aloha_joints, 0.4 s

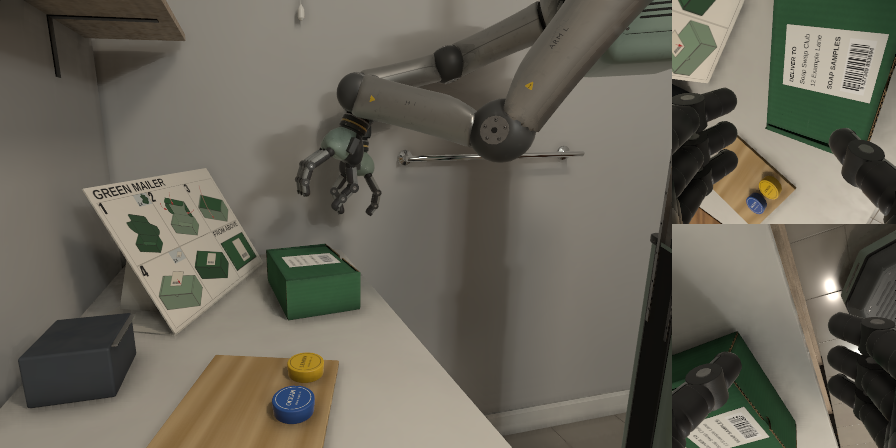R joints 71 21 -88 66 -73 -10 -67, 593 -114 158, 0 12 -99, -95 -32 -4, 56, tips 0 -38 145, 23 36 146, 0 36 146, -23 37 146. L joints 28 -6 -14 84 -78 -111 128, 604 107 225, 37 29 -88, -69 -55 -47, 60, tips 0 39 145, 23 -38 147, 0 -38 147, -23 -39 147. Torso joints 928. Base. Camera 294 915 355, 32 -92 -22, -95 -32 -2
[0.488, -0.099, -0.252, 1.459, -1.356, -1.937, 2.227, 0.48, 0.000, 0.039, 0.145, 0.023, -0.038, 0.147, 0.000, -0.038, 0.147, -0.023, -0.039, 0.147, 1.234, 0.373, -1.540, 1.155, -1.271, -0.167, -1.162, 0.45, 0.000, -0.038, 0.145, 0.023, 0.036, 0.146, 0.000, 0.036, 0.146, -0.023, 0.037, 0.146, 0.928, 0.000, 0.000, 0.000]

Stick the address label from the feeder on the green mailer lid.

[0.475, -0.087, -0.289, 1.500, -1.340, -1.960, 2.235, 0.48, 0.000, 0.039, 0.145, 0.023, -0.039, 0.147, 0.000, -0.039, 0.147, -0.023, -0.039, 0.147, 1.234, 0.373, -1.540, 1.156, -1.271, -0.167, -1.162, 0.45, 0.000, -0.038, 0.145, 0.023, 0.036, 0.147, 0.000, 0.036, 0.147, -0.023, 0.037, 0.146, 0.928, 0.000, 0.000, 0.000]
